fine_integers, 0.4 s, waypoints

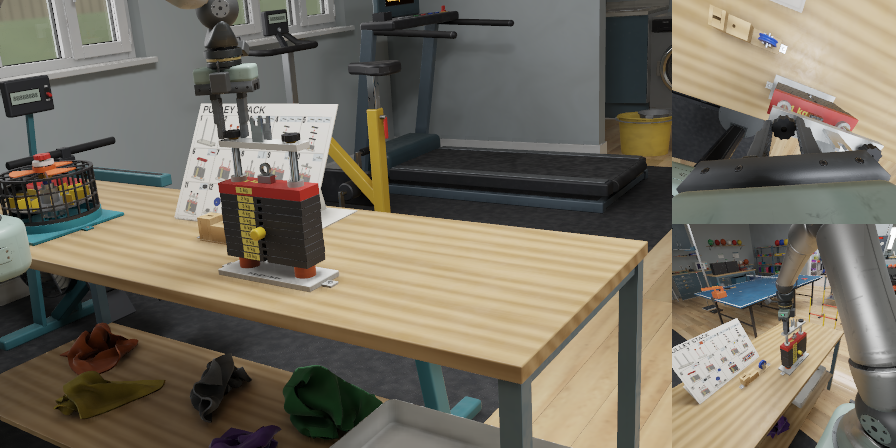R 486 -236 1057, 0 0 -100, 45 -89 0, 33. Base. Camera -536 -1310 1294, 74 61 -28, 61 -78 -9
48624,-23556,105707,-30554,-7289,-72,3300,0,0,0

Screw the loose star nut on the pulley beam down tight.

48626,-23555,105780,-31066,4770,-68,2308,0,-26,0
